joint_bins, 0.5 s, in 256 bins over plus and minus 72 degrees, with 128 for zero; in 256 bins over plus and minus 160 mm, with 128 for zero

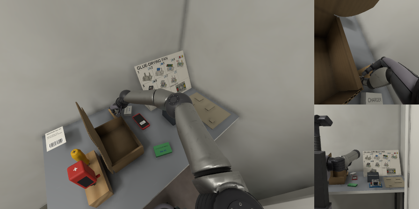R joints 98 20 55 59 -58 -31 -11, 658 -41 37, 0 0 -100, 79 62 0, 0, tips 12 30 104, 14 48 105, 5 36 62, -8 34 55. Torso joints 717. Base. Head -27 44. Camera 125 -39 594, 64 -33 -70, -46 -89 0

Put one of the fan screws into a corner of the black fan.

130 128 130 130 124 126 133 0 128 128 128 128 128 128 128 128 128 128 128 128 128 128 128 128 128 128
